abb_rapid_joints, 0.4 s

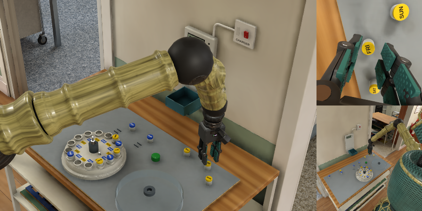R joints 115 37 20 87 -55 -41 -37, 789 -436 78, 0 1 -100, -84 54 0, 34. Torso joints 704. Base. Camera -396 -1066 1243, 66 48 -58, 60 -80 2
MoveAbsJ [114.7,37.4,19.8,86.9,-55.1,-41.3,-37.1], vmax, fine, tool0;
g_MoveTo 34.2;
Set_torso [703.6];
Set_base [0.0,0.0,0.0];

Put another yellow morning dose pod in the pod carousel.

MoveAbsJ [113.9,37.1,19.9,86.3,-54.9,-41.0,-37.2], vmax, fine, tool0;
Set_base [0.2,0.0,0.0];
